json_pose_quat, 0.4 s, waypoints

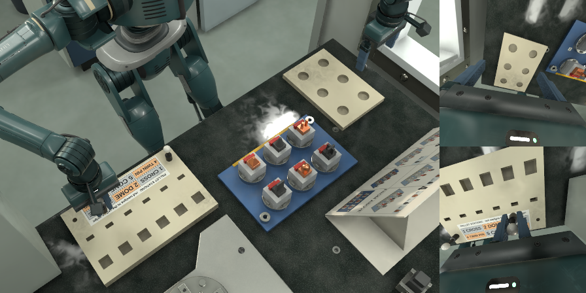R 357 -455 101, 7 -2 -100, -13 -99 1, 18. L 562 302 184, 0 1 -100, -8 -100 -1, 110. Base. Camera 887 -568 1085, -39 36 -85, 71 71 -2
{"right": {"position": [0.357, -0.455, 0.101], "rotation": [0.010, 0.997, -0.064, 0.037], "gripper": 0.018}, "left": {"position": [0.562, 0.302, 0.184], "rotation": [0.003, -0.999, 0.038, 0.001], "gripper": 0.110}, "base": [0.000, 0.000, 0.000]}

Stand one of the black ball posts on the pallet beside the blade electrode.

{"right": {"position": [0.466, -0.346, 0.101], "rotation": [0.007, 0.997, -0.063, 0.041], "gripper": 0.000}, "left": {"rotation": [0.003, -0.999, 0.039, 0.001]}}
